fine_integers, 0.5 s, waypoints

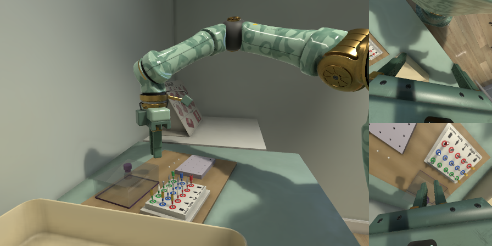R 458 -474 123, 0 0 -100, 0 100 0, 17. L 285 1 319, 0 0 -100, 0 100 0, 110. Base. Camera 611 65 335, -39 -89 -24, -92 40 0
45833,-47443,12263,-22,-31404,-23,1706,28547,117,31885,1,-31389,5,11000,0,0,0

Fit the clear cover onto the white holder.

53128,-50513,11839,-153,-31459,-19,1706,28502,121,31898,-2,-31391,11,11000,4,7,-1
